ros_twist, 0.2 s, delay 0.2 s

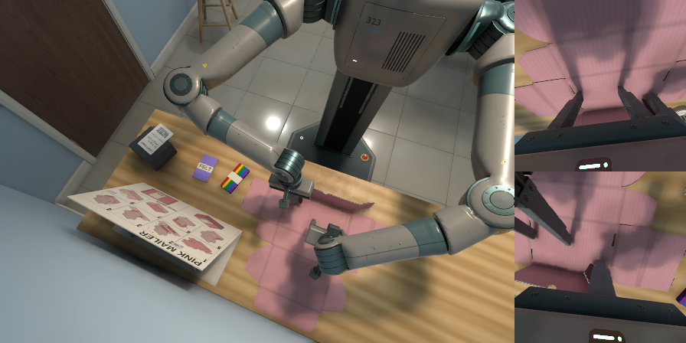R 517 -103 861, 2 16 -99, -1 -99 -16, 0. L 567 28 859, -45 1 -89, -1 -100 0, 84. Base. Camera 794 -88 1753, -35 -18 -92, -37 93 -5

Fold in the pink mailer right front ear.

right_twist: {linear: {x: 0.005, y: 0.004, z: 0.005}, angular: {x: 0.03, y: -0.01, z: 0.01}}
right_gripper: {position: 0.000}
left_twist: {linear: {x: 0.000, y: 0.000, z: 0.000}, angular: {x: 0.00, y: 0.00, z: 0.00}}
left_gripper: {position: 0.084}
cmd_vel: {linear: {x: 0.000, y: 0.000}, angular: {z: 0.00}}
